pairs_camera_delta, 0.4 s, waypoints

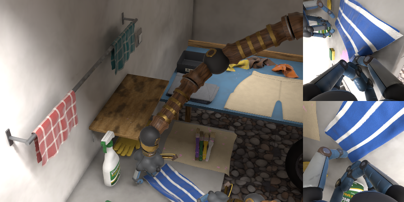R -16 331 1686, -3 68 73, -72 49 -49, 60, tips 0 -37 176, -25 0 111, 0 42 179, 18 0 144. L 165 447 1532, -74 26 63, 65 2 76, 17, tips 0 2 173, -27 0 110, 0 -35 178, 12 0 139. Base. Camera 2206, -1 -81 -59

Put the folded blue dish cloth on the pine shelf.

R: position x=-1 y=-28 z=-29 rotation rx=+0.5 ry=+0.0 rz=-0.1 grip=-1 thumb thumb_x=+0 thumb_y=-1 thumb_z=+0 index index_x=-1 index_y=+0 index_z=+3 middle middle_x=+0 middle_y=+1 middle_z=+0 ring ring_x=+8 ring_y=+0 ring_z=-10 | L: position x=+30 y=+12 z=-29 grip=+7 thumb thumb_x=+0 thumb_y=+0 thumb_z=+0 index index_x=+1 index_y=+0 index_z=+4 middle middle_x=+0 middle_y=-6 middle_z=+0 ring ring_x=+5 ring_y=+0 ring_z=-10 | base forward=+0 left=+0 turn_left=+0.0
